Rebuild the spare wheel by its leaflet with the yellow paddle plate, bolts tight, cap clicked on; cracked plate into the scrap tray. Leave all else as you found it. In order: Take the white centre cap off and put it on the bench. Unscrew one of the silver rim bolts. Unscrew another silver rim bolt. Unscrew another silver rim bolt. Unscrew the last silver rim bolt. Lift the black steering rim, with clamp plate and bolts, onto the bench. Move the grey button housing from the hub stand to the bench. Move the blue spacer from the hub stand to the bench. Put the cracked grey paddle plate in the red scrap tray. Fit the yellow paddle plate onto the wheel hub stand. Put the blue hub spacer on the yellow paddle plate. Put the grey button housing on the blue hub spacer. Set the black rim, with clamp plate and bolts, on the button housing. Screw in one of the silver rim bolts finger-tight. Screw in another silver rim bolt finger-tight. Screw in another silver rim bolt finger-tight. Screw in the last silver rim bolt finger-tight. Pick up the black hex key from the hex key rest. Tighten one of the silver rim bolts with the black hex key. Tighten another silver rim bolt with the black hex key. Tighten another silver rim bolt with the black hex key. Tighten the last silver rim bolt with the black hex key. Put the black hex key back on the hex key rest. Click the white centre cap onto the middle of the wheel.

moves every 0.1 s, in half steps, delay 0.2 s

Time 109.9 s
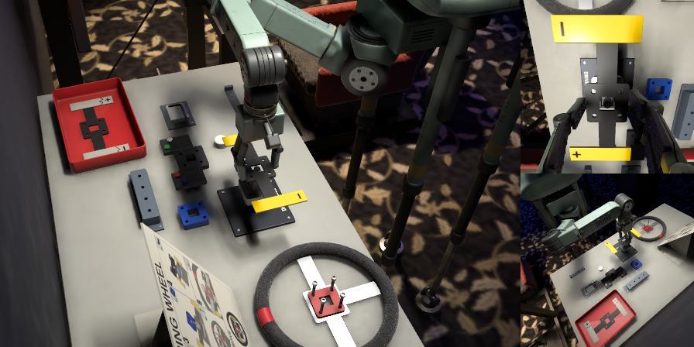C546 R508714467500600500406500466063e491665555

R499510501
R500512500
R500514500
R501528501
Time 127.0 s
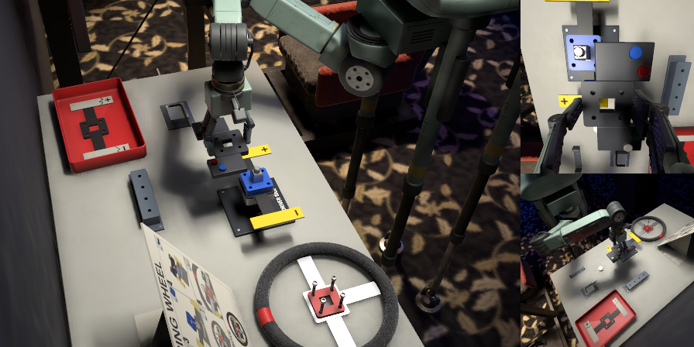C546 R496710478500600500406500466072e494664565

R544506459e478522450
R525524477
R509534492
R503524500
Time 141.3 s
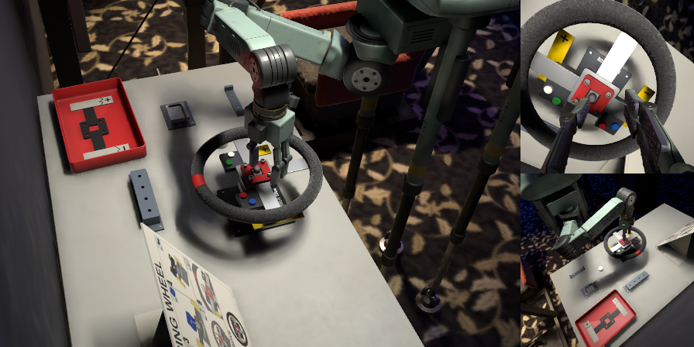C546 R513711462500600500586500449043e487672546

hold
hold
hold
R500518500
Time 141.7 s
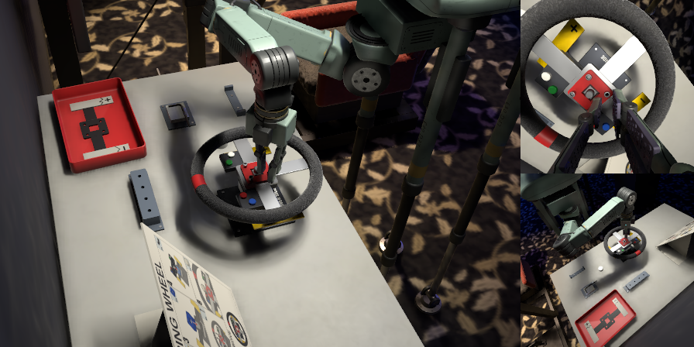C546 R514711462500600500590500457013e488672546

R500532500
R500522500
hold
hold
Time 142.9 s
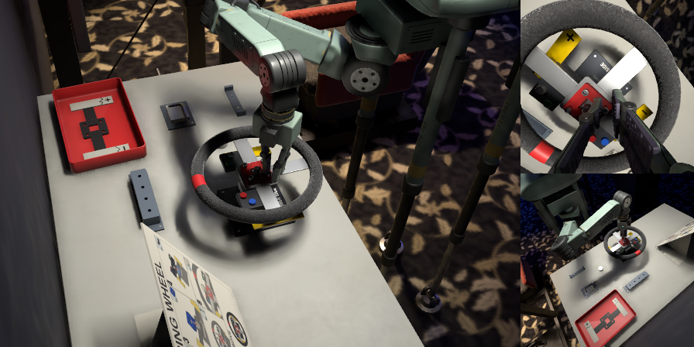C546 R517715467499600500591501458013e487674550

R497500467
R514500482
R524500511
R528500531
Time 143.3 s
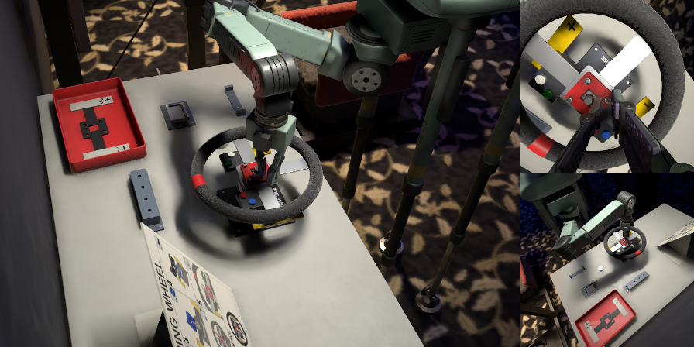C546 R514715462500600501590501457014e487674545

R514500530
R495498515
R483500491
R480500469
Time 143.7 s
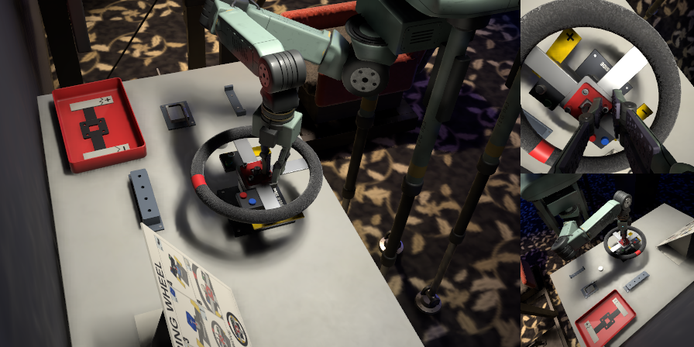C546 R516715467499600500591501458013e487674550

R496500469
R515500484
R524500511
R527500529
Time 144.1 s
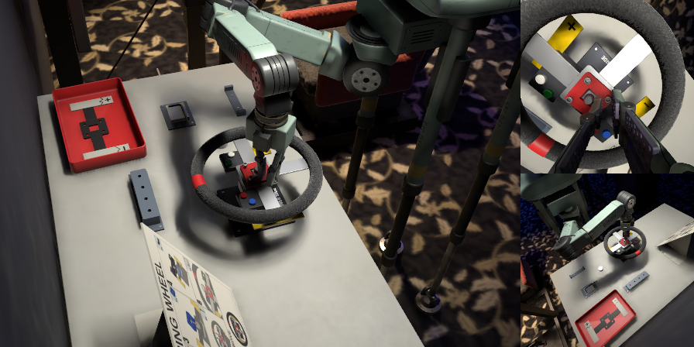C546 R514715462500600501590501457014e487674545

R514500530
R496498517
R483500491
R480502469
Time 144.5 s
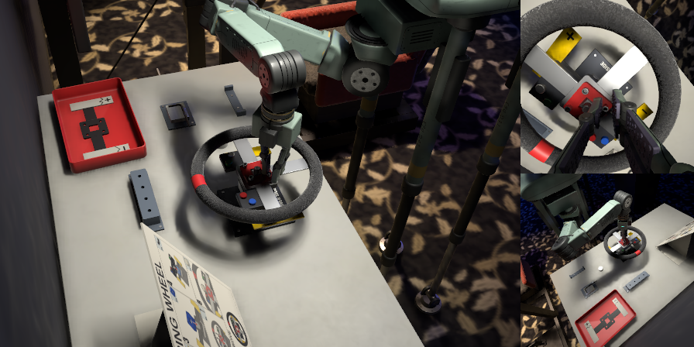C546 R516715467499600500591501458013e487675550

R496502469
R515500484
R524500511
R528500531e503494530
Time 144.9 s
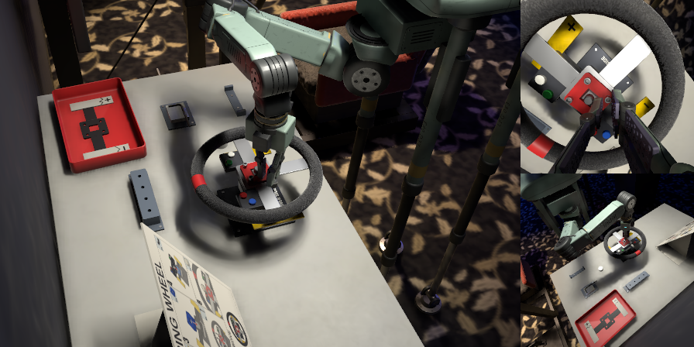C546 R514715462500600501590500457014e487674545

R516500532
R495500515
R482500489
R480500469
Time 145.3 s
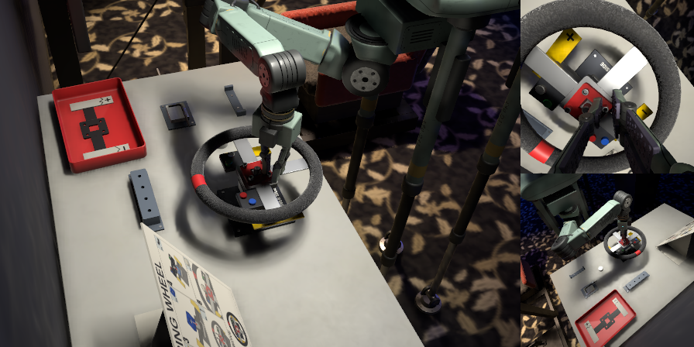C546 R516715467499600500591501458013e487674550

R497500470
R515500484
R524500511
R527500529
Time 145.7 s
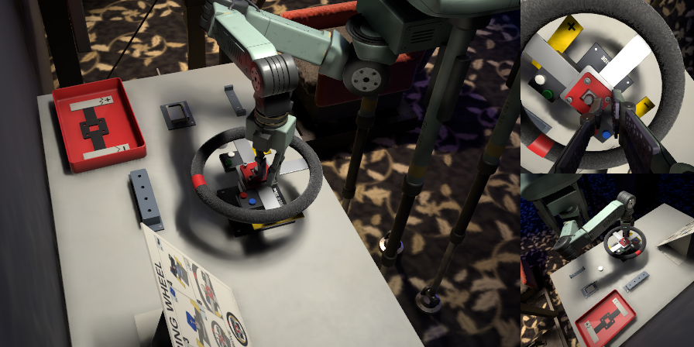C546 R514715462500600501590501457014e487674545

R516500532
R496500517
R482500489
R480500469
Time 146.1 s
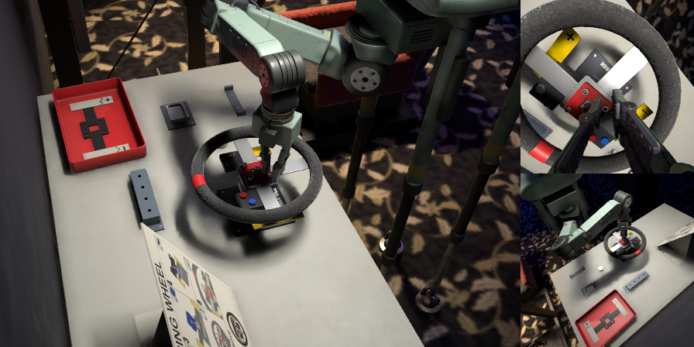C546 R517715467499600500591501458013e487674550

R497500470
R515500484
R524500511
R527500532
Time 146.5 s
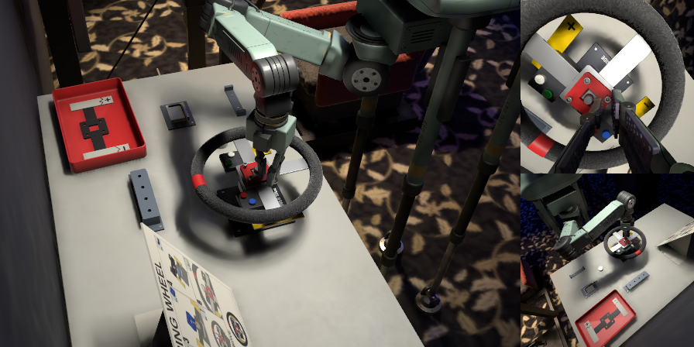C546 R514715462500600501590501457014e487674545

R514500530
R495500515
R482500489
R480500469
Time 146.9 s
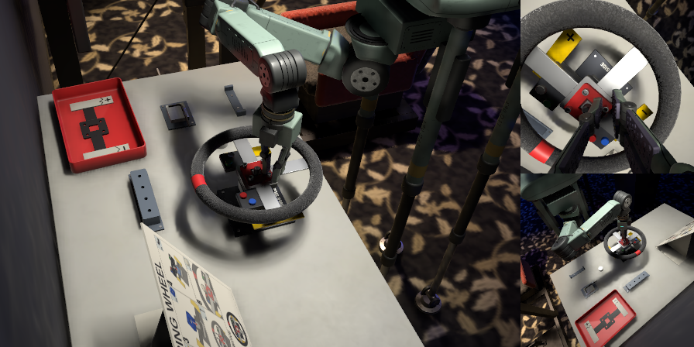C546 R516715467499600500591501458013e487675550

R496500469
R515502484
R524502511
R527502532
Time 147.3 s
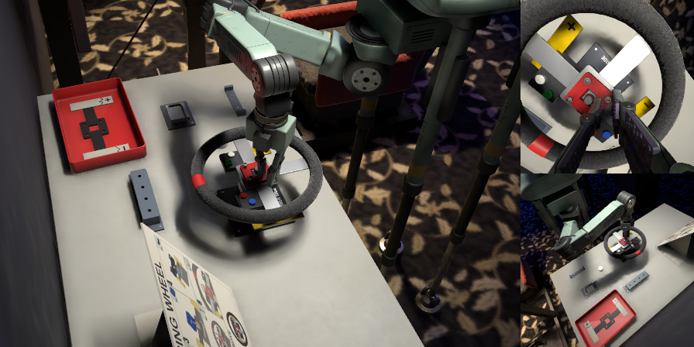C546 R514715462500600501590501457014e487674545

R515502535
R498500518
R482500489
R479502468
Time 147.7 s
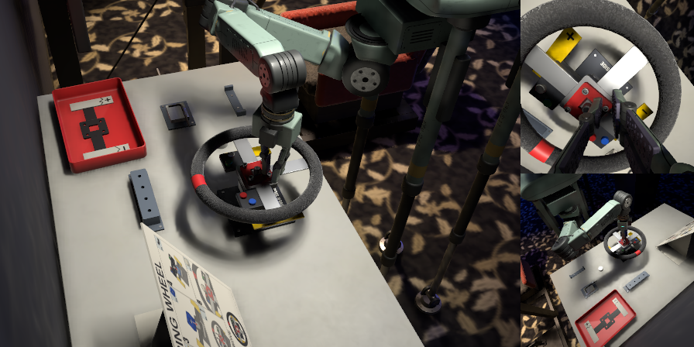C546 R516715467499600500591501458013e487675550

R496502469
R515500484e502488485
R524500511
R527502529
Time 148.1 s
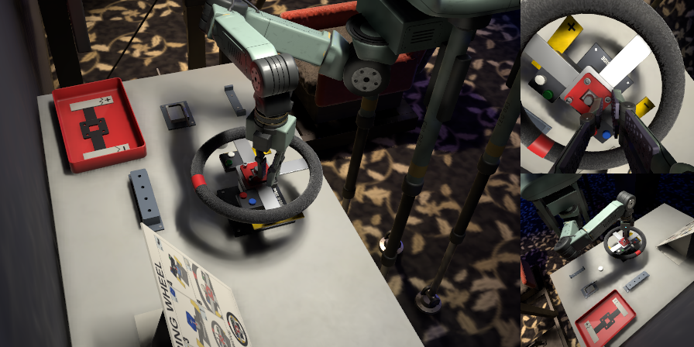C546 R514715462500600501590501457014e487674545

R516502532
R496500517
R483500491
R480500469
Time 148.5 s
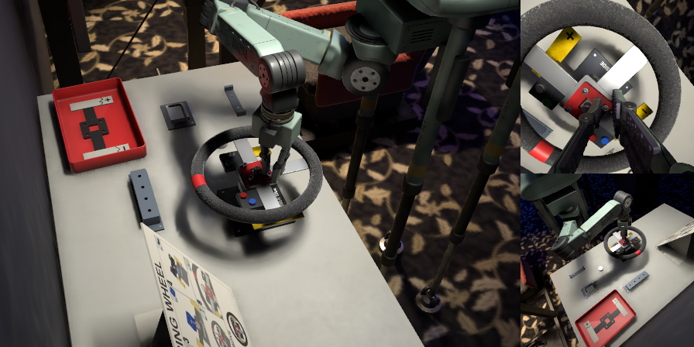C546 R516715467499600500591501457013e487674550

R496502469
R515502484
R525500512
R527502532
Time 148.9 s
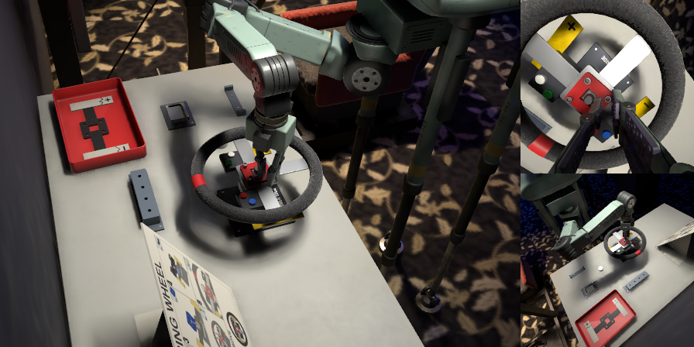C546 R514715462500600501590501457014e487674545

R515502535
R496504520
R483504491
R480502469
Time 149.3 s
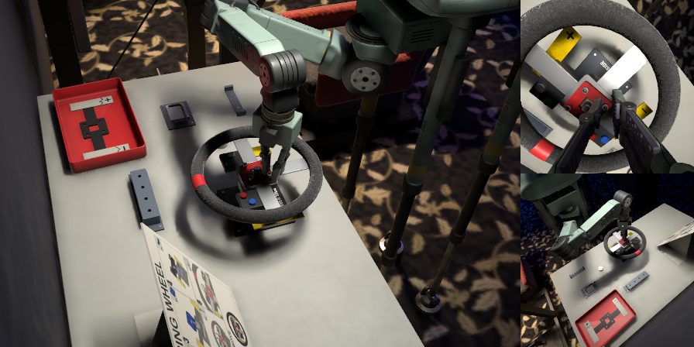C546 R516715467498600500591501458013e487675550

R496500466
R515500484
R524500511
R526502531
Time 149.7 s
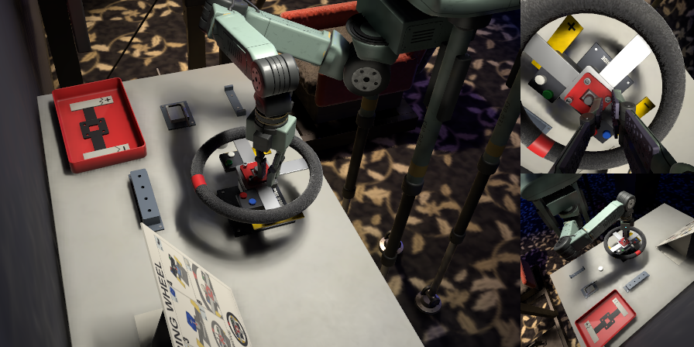C546 R514715462499600501590501457014e487674545

R514504530
R498504518
R490502501
R491500484
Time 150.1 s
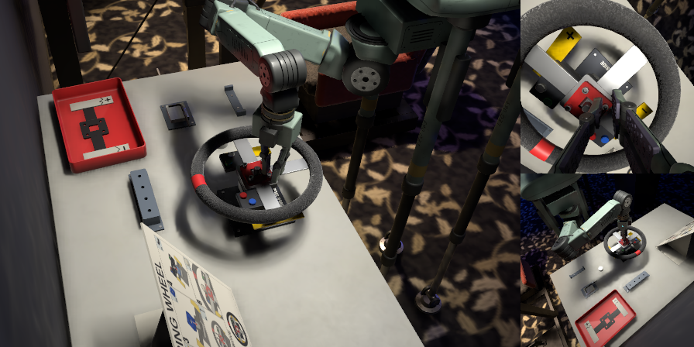C546 R516715466498600500591501458013e487675550

R495500483
hold
hold
hold
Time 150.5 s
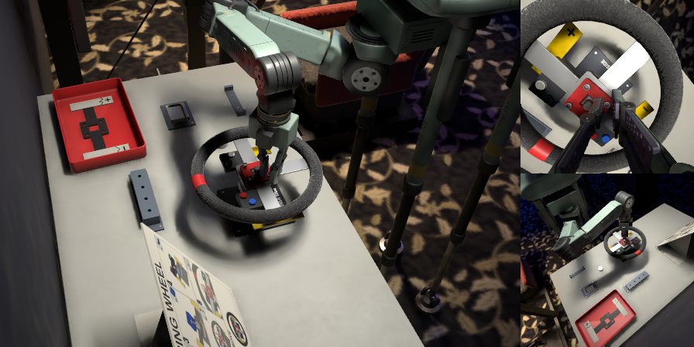C546 R515715464500600500591500458013e487675547

R499480501500506500500
R496466501500516500500
R490472498500544500500e514464509
R480488496500572500500e516460515
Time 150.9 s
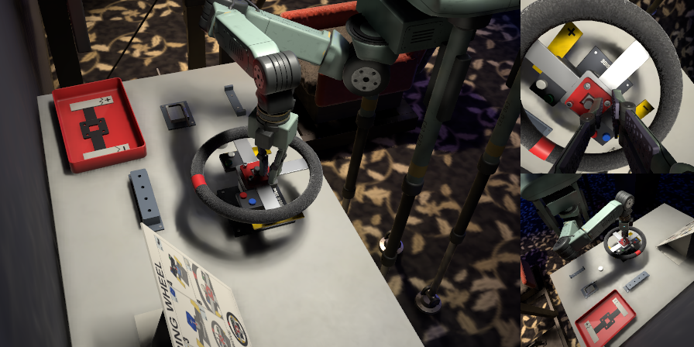C546 R514712464500600500589500454013e487673548

R475496496500592500500e519458518
R475498496500602500500e516466512
R473500495499606501500e507488507
R473500495499608501500e497506500
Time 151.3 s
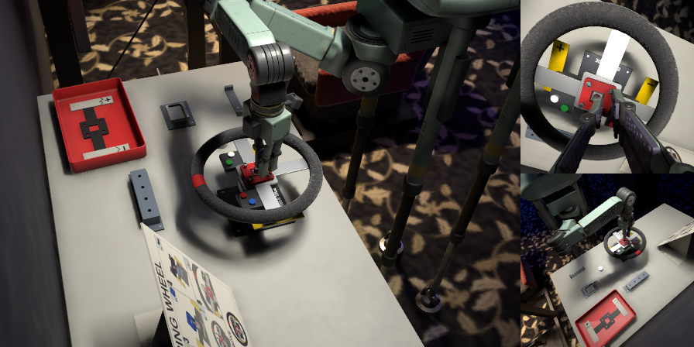C546 R511710464500600500558500419013e490666550

R476502495499596499500e496508498
R479504495499582499500e504492504
R487510498500554500500e504492504
R493516501501530501500e494512500
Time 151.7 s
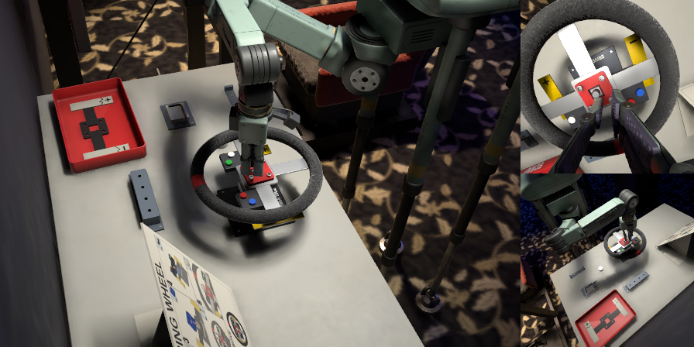C546 R505710462500600500477500403013e491664551

R497522500499512501500e487528498
R499522499e487530498
R500514500500500500500e492520497
hold
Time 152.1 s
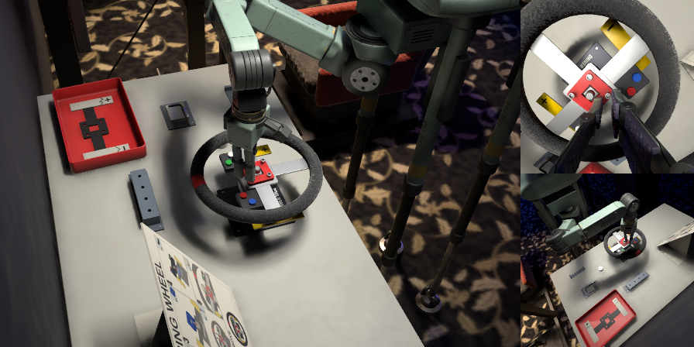C546 R503714462500600500457500410013e489668550

hold
hold
R498500491
R497500481
R512500478
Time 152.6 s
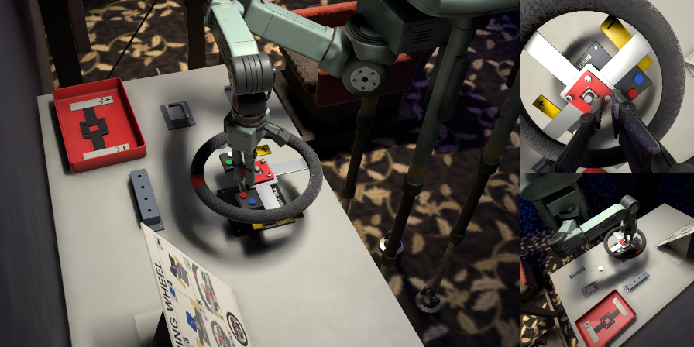C546 R503715462500600500457500410013e489669550

R532500476
R532500487
R515500505
R488500519
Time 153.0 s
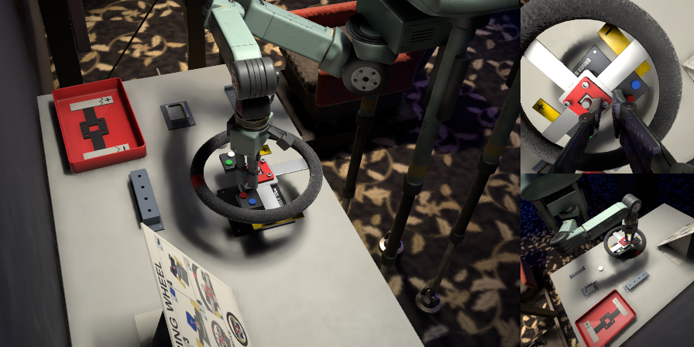C546 R507715459500600501458501409015e489668546

R468498521
R469500504
R484500485
R511500476
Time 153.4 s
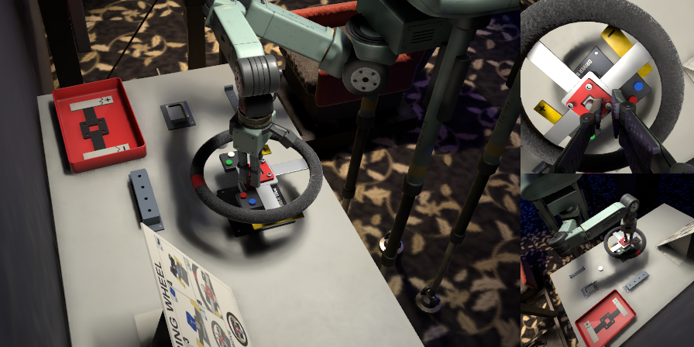C546 R504715462500600500457500410013e489669550

R531500474
R532500487
R518498505
R491498519
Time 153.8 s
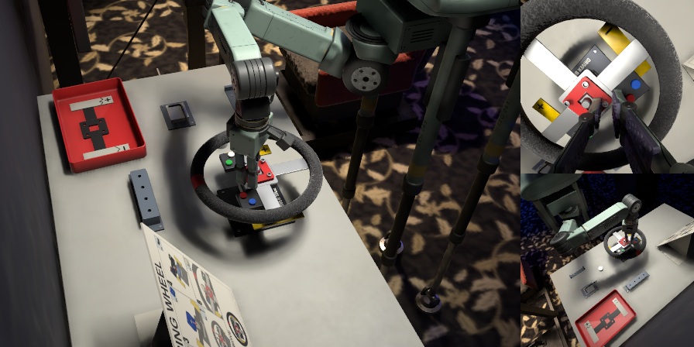C546 R507715459500600501457501410015e489668546

R468500521
R467500506
R482500486
R511500476
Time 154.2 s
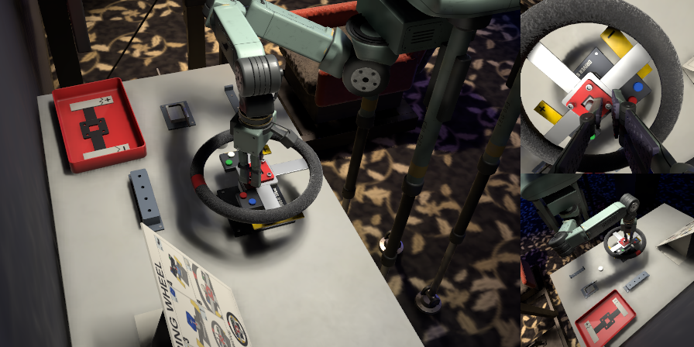C546 R504715462500600500457500409013e489669550

R531502474
R532502487
R515500505
R488500519
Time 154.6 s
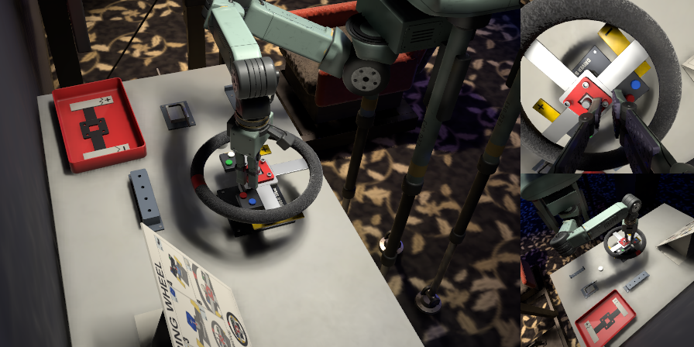C546 R507715459500600501457501410014e489668546

R468498521
R469500504
R482500486
R511500476
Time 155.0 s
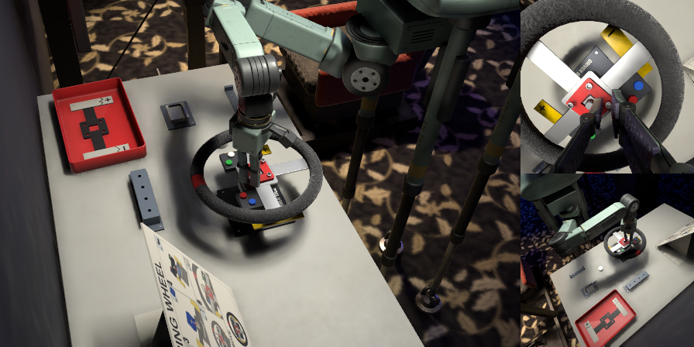C546 R504715462500600500457500409013e489669550

R531500474
R532500487
R518500505
R489500518
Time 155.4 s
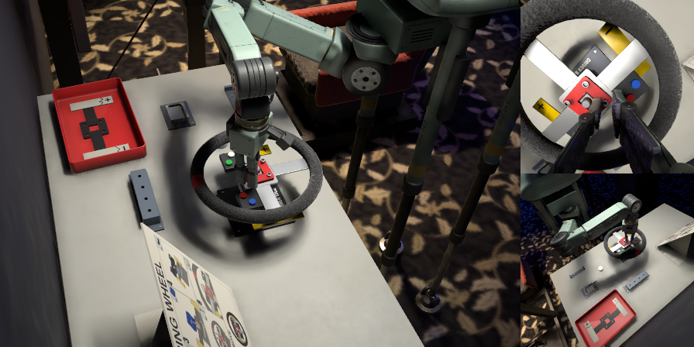C546 R507715459500600501457501409014e489668546

R468500521
R467500506
R482500486
R512500475
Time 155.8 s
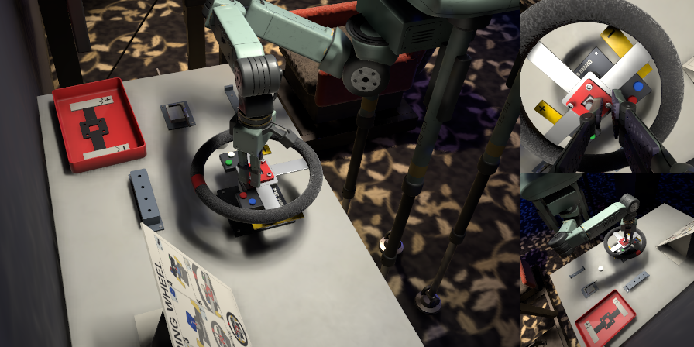C546 R504715462500600500457500409013e489670550

R531500474
R532500487
R518500505
R489500518
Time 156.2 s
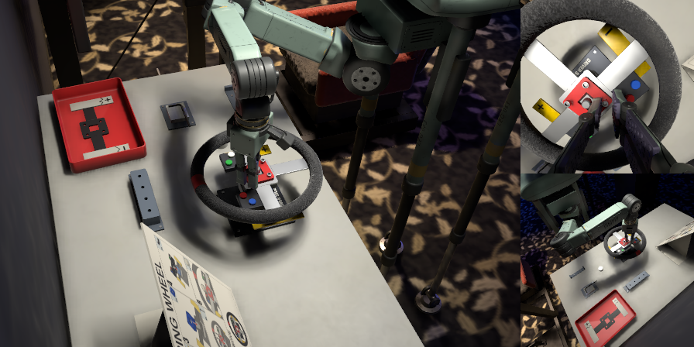C546 R507715459500600501457501410014e489668546

R468500521
R467500506
R482500486
R511500476
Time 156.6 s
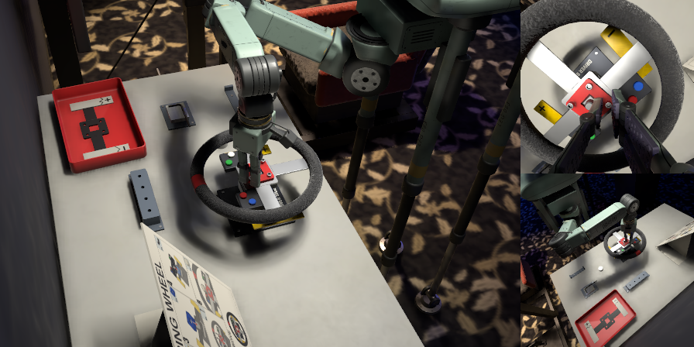C546 R505715462500600499458500409013e489670550

R531500474
R532500487
R518498505
R491498519
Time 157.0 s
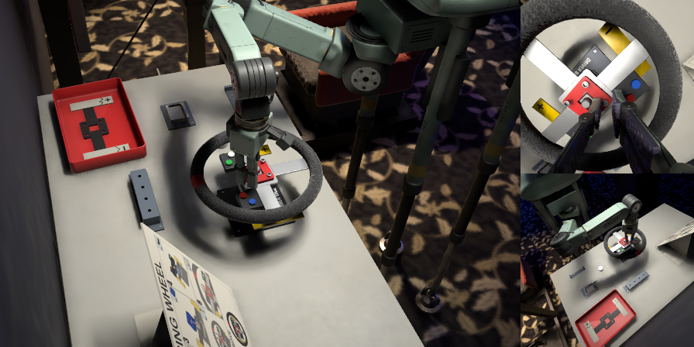C546 R507715459500600501457501410015e489669546

R469500520
R467502506
R482504486
R511502476
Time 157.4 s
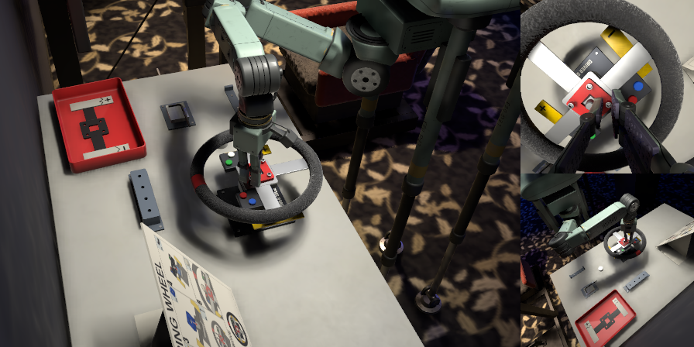C546 R504715462500600500458500409013e489670549

R531502474
R532504487
R518504505
R492502518
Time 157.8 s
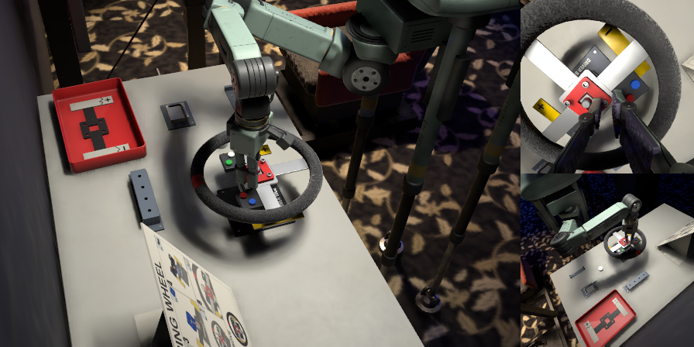C546 R507715459500600501457501410014e489669546

R469500520
R467500506
R482500486
R511500476
